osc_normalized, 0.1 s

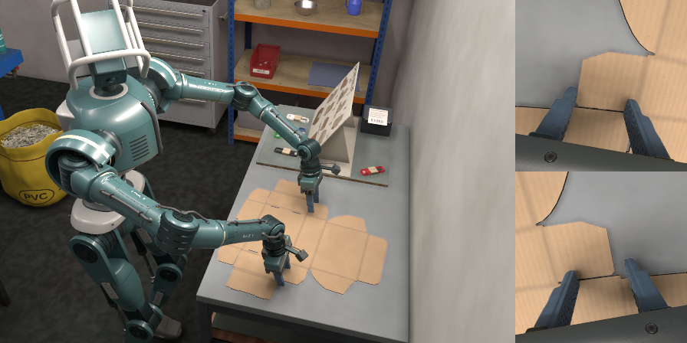R 569 -111 18, 22 11 -97, -8 -99 -13, 52. L 609 214 18, 20 -16 -97, -15 -98 13, 52. Base. Camera 672 -1051 1174, -16 76 -63, 97 23 3

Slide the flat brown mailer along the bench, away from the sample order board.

[-0.022, -0.060, -0.003, 0.000, -0.003, 0.007, 0.05, -0.040, -0.060, 0.000, 0.000, 0.001, 0.013, 0.05, 0.000, 0.000, 0.000]
